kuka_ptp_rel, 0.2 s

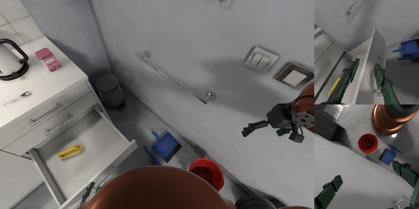R joints 127 121 -107 139 109 -92 41, 372 -449 518, 0 1 -100, -1 100 1, 138. L joints -57 22 -12 109 -3 30 131, 203 354 147, 94 -17 -31, -35 -44 -83, 45. Torso joints 310. Camera 142 -1 1119, 54 -1 -84, -2 -100 0

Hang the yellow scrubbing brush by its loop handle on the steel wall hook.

R: PTP_REL {A1 0.02, A2 -0.07, A3 0.02, A4 0.03, A5 0.03, A6 -0.01, A7 0.10}
L: PTP_REL {A1 1.70, A2 7.15, A3 1.73, A4 0.54, A5 2.33, A6 -0.06, A7 4.84}
L: GRIP(49.5)
